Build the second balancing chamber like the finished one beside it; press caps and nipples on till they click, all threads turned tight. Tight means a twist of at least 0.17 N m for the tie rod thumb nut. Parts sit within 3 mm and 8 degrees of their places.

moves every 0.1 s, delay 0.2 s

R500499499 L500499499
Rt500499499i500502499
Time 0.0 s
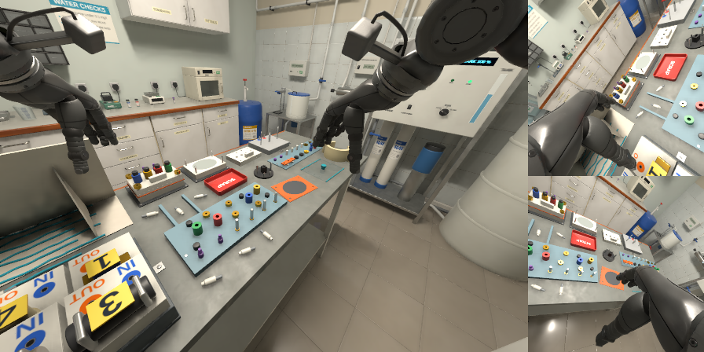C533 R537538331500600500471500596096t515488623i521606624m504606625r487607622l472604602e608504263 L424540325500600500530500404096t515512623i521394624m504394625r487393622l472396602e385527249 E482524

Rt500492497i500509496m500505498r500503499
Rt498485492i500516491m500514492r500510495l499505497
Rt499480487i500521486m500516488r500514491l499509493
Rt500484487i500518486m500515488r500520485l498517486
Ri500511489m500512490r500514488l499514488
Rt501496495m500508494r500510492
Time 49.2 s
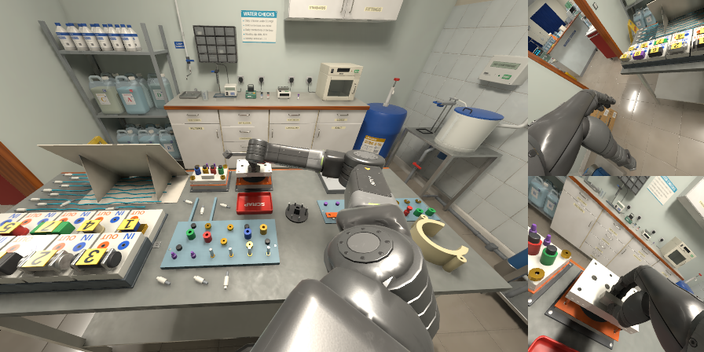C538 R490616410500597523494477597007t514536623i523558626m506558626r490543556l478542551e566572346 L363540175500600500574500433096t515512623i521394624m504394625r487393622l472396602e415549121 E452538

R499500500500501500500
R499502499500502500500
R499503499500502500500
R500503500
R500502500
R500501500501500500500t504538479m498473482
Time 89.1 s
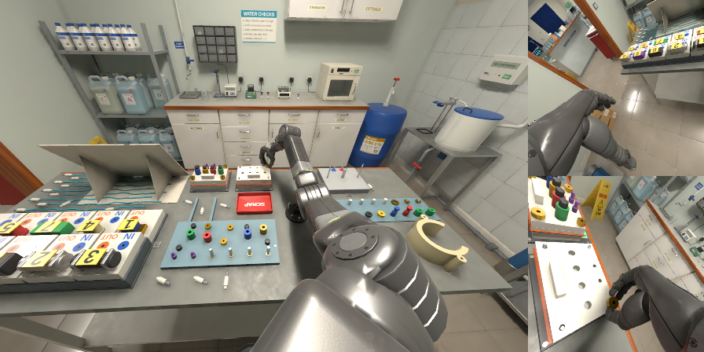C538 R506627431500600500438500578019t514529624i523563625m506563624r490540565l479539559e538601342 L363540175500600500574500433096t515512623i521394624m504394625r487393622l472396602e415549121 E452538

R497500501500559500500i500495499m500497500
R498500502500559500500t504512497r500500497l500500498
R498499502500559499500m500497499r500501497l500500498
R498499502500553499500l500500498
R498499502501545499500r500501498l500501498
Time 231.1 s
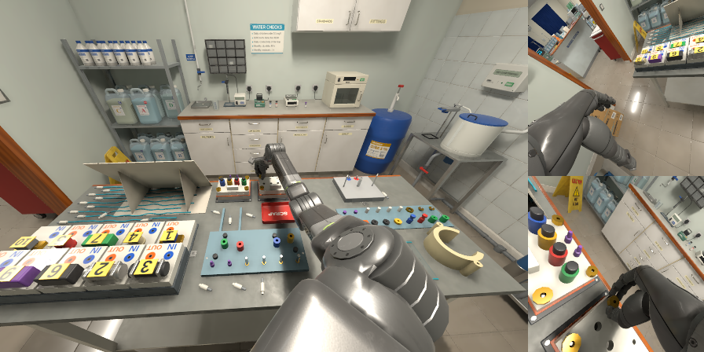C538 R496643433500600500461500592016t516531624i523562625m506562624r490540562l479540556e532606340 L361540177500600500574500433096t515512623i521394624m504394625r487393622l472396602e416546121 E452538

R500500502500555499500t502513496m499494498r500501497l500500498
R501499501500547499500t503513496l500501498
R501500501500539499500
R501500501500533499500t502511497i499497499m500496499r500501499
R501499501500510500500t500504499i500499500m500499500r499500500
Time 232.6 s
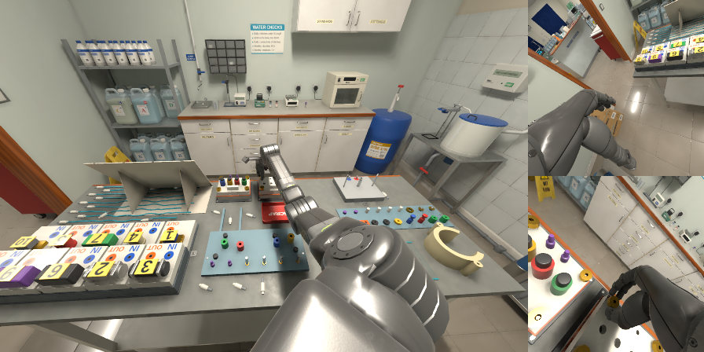C538 R497643434501600500465501594020t515529624i524564625m506564625r490541560l478540554e531606339 L361540177500600500574500433096t515512623i521394624m504394625r487393622l472396602e416546121 E452538

R500500500499536501500t501516496i499495498m499496497r500500497l500500497
R499500500500552501500t501516496m499495498l501500497
R499499501500555500500r500500497l501500497
R499499501500557500500i499494498m500495498r500500497
R499500502501557500500t503513496l500500498
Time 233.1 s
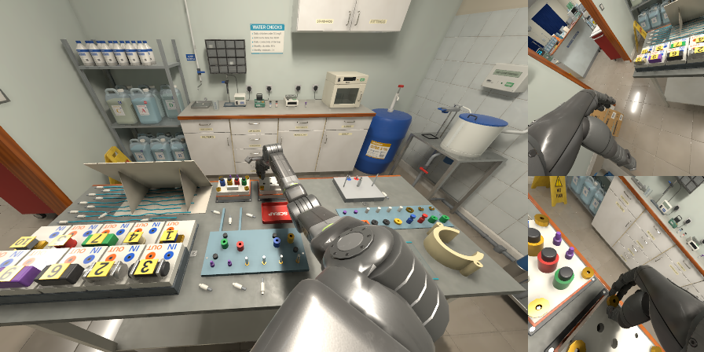C538 R497643433500600499475501597015t514532624i524562625m506562624r490540563l479539557e530607339 L361540177500600500574500433096t515512623i521394624m504394625r487393622l472396602e416546121 E452538

R499499502501549499500r500500497l500500498
R500499501500541499500l500500498
R500499502500537499500
R501499501500526499500t505513496r500501498l500501498
R501499501501513500500
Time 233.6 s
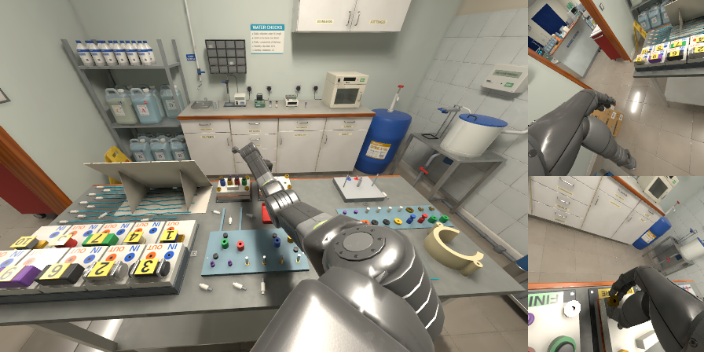C538 R497643434500600500561501579014t513532624i524561624m506562624r491540559l479539554e513600341 L361540177500600500574500433096t515512623i521394624m504394625r487393622l472396602e417546121 E452538

hold
Rt505514496r499501499l500501499
hold
R500499501500497500500t504510497i499497499m500497499
R500499501500485500500t501503500i500499500m500499500r501500500
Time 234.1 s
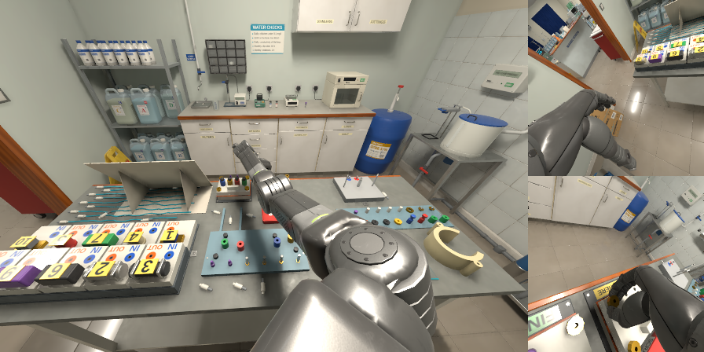C538 R497643434500600500578500563015t514532624i524561624m506562624r490541557l479541552e508590344 L361540177500600500574500433096t515512623i521394624m504394625r487393622l472396602e417546121 E452538

R501499501500473500500t500499500i500501500m500501500l500499501
R501499501500467500500t499499500i500501500m500501500
R501500501500460500500t500499500i500502500m500502500
R501500501500450500500t500499500i500502500m500502500
R501500500500443500500i500501500
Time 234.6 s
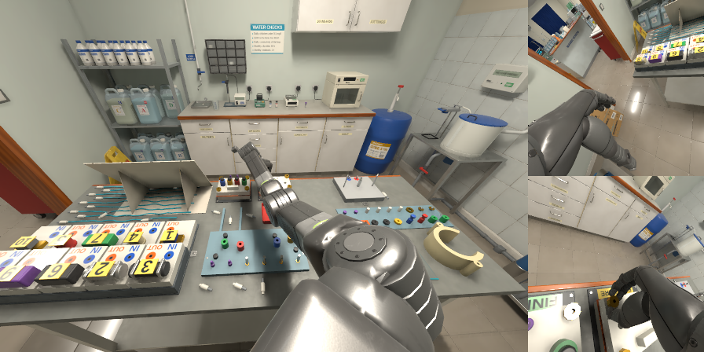C538 R497643434500600500554500584018t514530625i524563625m506563625r491541557l478540552e515602340 L361540177500600500574500433096t515512623i521394624m504394625r487393622l472396602e416546121 E452538

R501499500500442500500t501503500i500501501m501500501r499499505l501499504
R501499501500444501500i500497501m501496501r499499509l501499507
R501500501500445501500t501502499
R500499501500469501500t500505498i500500499m500500499
R500499501500510501500t500511497i499499499m499499498r500500499l500500499
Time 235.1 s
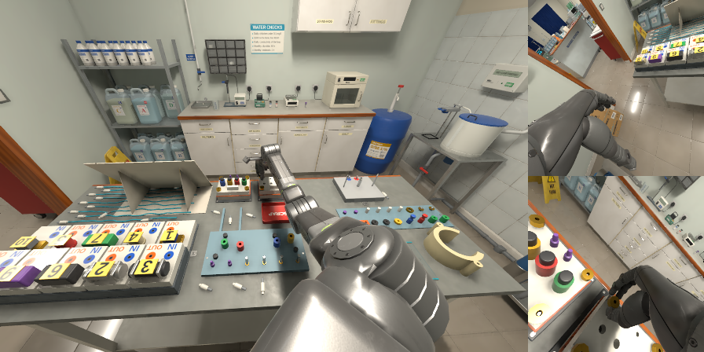C538 R496643433501600500461501592020t515530625i524564626m506564626r490540561l479539556e531606340 L361540177500600500574500433096t515512623i521394624m504394625r487393622l472396602e416546121 E452538

R499500500500541501500t500513497i499497499m499498498r500500497l500500497
R499500500500553501500t501515496i499496499m500496498l501500497
R499499501500556501500t503514496i499495499r500500497l501501497
R499499502500558500500i499495498r500500497
R498499502500556499500l500500498
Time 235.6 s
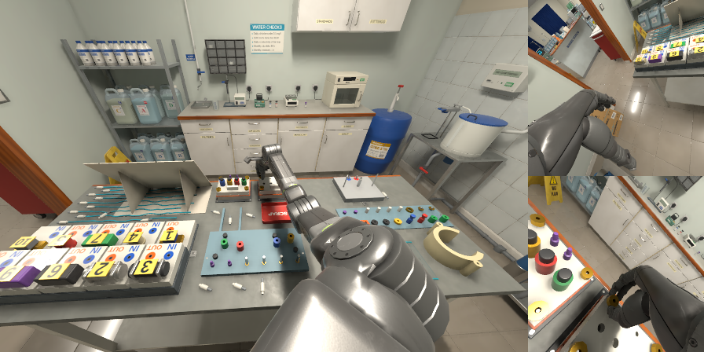C538 R497643434500600500478500598015t513533624i523563625m506562624r490540563l479539557e530607339 L361540177500600500574500433096t515512623i521394624m504394625r487393622l472396602e416546121 E452538

R499499502501548499500t504513496r500500497l500500498
R499499502501539499500t505513496l500500498
R500499502500533499500t505511497i500496499
R500499502500513500500t502505499i500498500m500499500r500500501l501500500
R500499502501487500500t500499500i500501500m500501500l500500501
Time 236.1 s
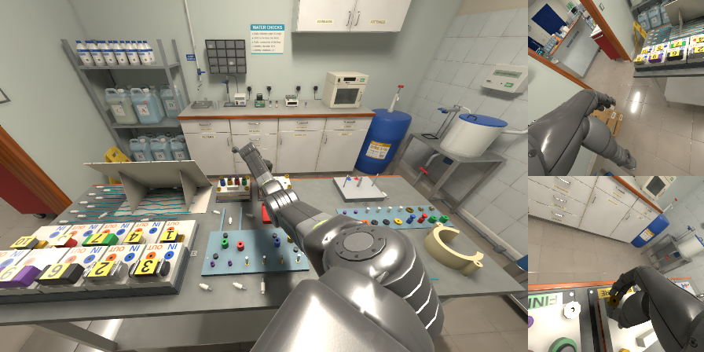C538 R497643434500600500562500578015t513533624i523563625m506562624r490540559l479540553e513599341 L361540177500600500574500433096t515512623i521394624m504394625r487393622l472396602e417546121 E452538

R501499502501471500500m500501500
R501499501500462500500t500498500i500502500m500502500
R501499501500453500500i500502500m500502500
R501500500500446500500i500501500
R502500500500443500500i500499500
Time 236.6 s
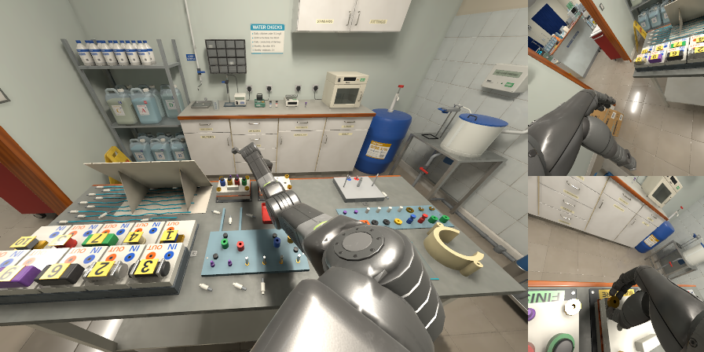C538 R497643434500600500544500590019t513530624i523564625m506564624r490540560l479540554e517604339 L361540177500600500574500433096t515512623i521394624m504394625r487393622l472396602e416546121 E452538

R502499500500443500500t502501500i500497501m500497501r500500506l500499506
R501499501500445501500
R500499501500460501500i500497500m500497501e513479515
R500500501500498501500t501506499m500500499
R500501500499533501500t500512497i500497498m500498498r500501498l501501498e494516489
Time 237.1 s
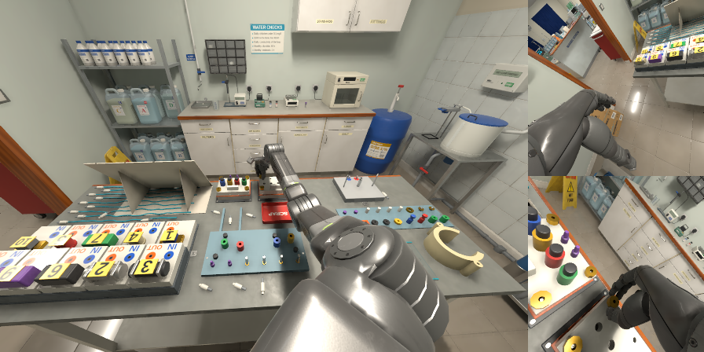C538 R496643434501600500449501586019t515529624i523563626m506563625r490540564l478539558e532604341 L361540177500600500574500433096t515512623i521394624m504394625r487393622l472396602e416546121 E452538

R500501500500551501500t501517495i499495498m500496498r500500497
R499500500500555500500t502515496l501500497
R499499501500557500500i499494498m499495498r500500497l500500498
R500499502500557500500r500500497l500500498
R500499502500550499500l500500498
